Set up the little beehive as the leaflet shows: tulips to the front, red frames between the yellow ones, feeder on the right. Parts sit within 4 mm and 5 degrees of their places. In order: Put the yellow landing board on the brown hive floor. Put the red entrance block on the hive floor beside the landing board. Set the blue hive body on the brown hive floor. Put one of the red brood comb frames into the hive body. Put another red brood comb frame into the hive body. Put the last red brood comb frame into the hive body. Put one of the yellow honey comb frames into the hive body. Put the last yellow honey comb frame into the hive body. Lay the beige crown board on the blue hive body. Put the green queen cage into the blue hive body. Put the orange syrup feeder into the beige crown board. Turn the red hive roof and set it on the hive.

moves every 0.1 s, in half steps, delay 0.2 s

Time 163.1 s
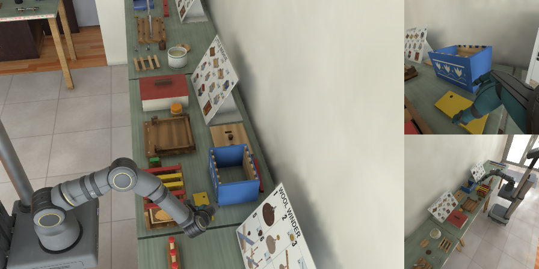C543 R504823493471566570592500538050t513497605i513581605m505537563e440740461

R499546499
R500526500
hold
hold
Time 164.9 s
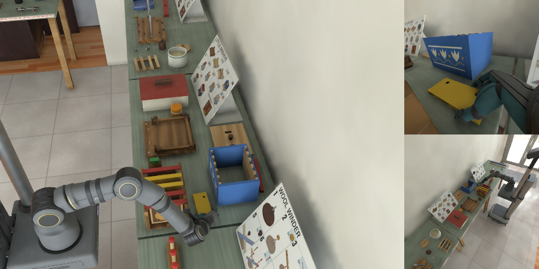C543 R504832493471566570592500538037t513505605i513572606m505537561e442746460

R501478499t500516499i501485499m500500497
R501454499i501484498
R500424500501502501500m500500497e484444510
R500400500e475428513
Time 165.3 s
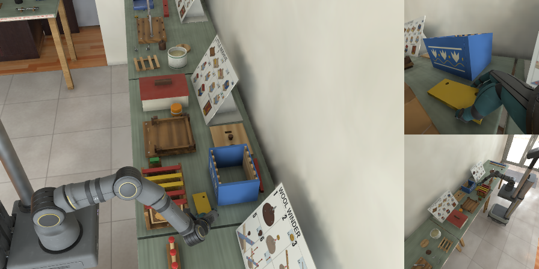C543 R504829492471566570592500538036t513505604i513571605m505537558e441744460

R497382503501502501500e467416513
R495370512501504501500t501516499i501485499m500500498e458410511
R486372533501504501500e449408516
R478384558501504501500e440414522
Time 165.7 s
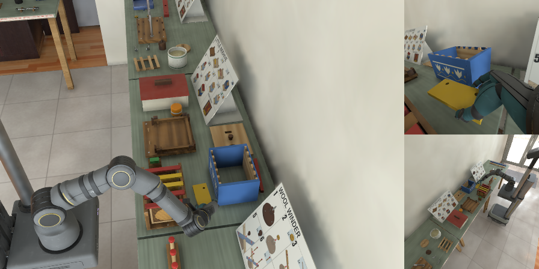C543 R504811493472565571593500536036t513505605i513571605m505537555e436731462

R466410587503504500500m500501498e439428529
R458434607504506501500e441444533
R454460622504506501500e448460537
R451478628503506503500
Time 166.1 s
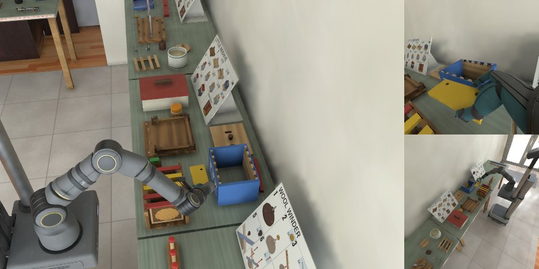C543 R499795506474564572594500533037t513505605i513571605m505538553e426718466

R449492631503506503500
R447496629503506503500
R440498628503506500500
R435498624503506500500
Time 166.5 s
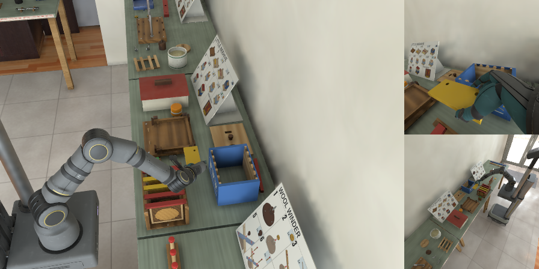C543 R491792527476563574595501530037t513506605i513572605m505538553e419714473

R430500622503506500500
R425500618504508501500
R418500614504508501500
R412498609504508501500
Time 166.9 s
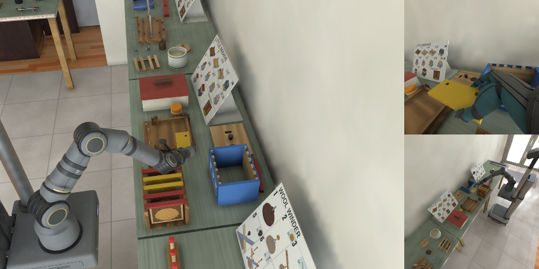C543 R480792549479561576596500527037t513506605i513572605m505538553e413713479

R406498604
R400498598503506500500
R395502594501506501500
R394508590503508503500e396522566
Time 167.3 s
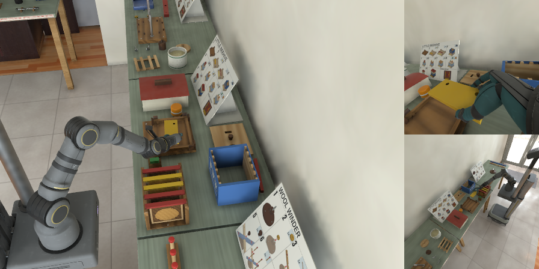C543 R465792567482560578597500523037t513506605i513572605m505538553e404713486

R395522586e358552585
R399536581503506500500e327590593
R411552574504506498500e323630586
R427568561e338660565
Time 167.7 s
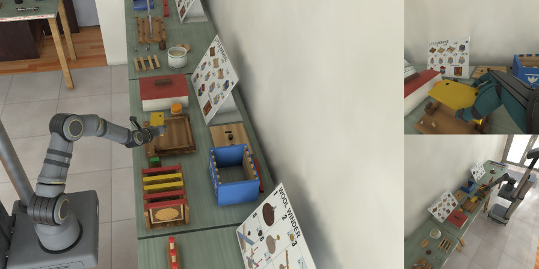C543 R447796581484559579598502519037t513506605i513572605m505538553e384720498

R449578543504504498500e371676543
R468584525e404680522
R485576511504502498500
R495564503e460640494
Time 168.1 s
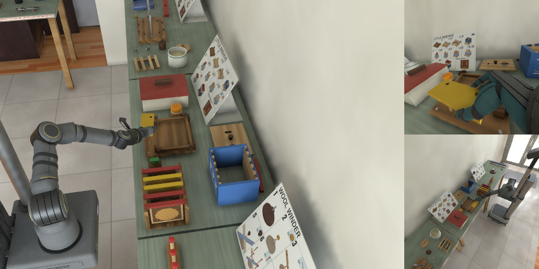C543 R437808590486558580599501517037t513506605i513572605m505538553e361746507

R499542499e478594491
Re490552494
hold
hold
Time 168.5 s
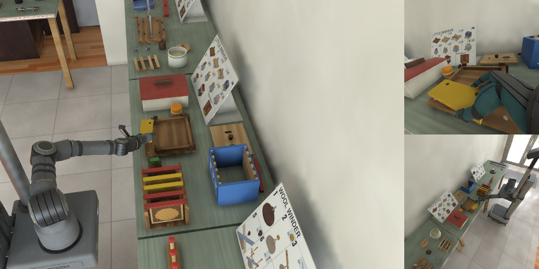C543 R436817591486557581599500517037t513506605i513572605m505538553e356764506

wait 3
R504500498
hold
R504498498
hold
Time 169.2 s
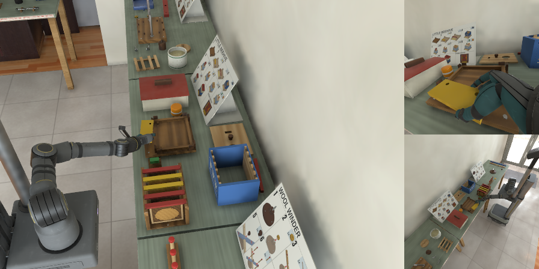C543 R436817590487557581599500516037t513506605i513572605m505538553e356765506

hold
R503498497497492500500
R503498497493484499500
R505498497490478499500
